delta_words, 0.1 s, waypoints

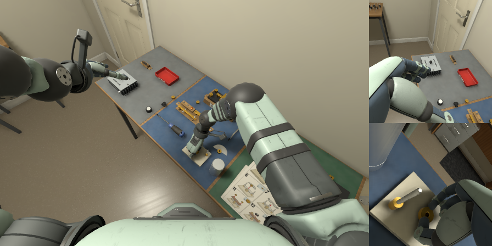R 58 734 293, 13 99 6, -69 14 -71, 9, tips 15 24 91, 15 53 92, 6 38 53, -9 36 47. L -197 315 361, 58 63 51, 76 -19 -62, 81, tips 13 10 103, 18 -89 104, 3 -89 105, -11 -90 102. Base. Head 0 58. Camera 747, 0 85 53, 100 0 0

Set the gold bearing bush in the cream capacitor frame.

R up 1 close 9t501505498i501494498m500500500r500500501 L right 0 tipaway 0 B500500500 E499499
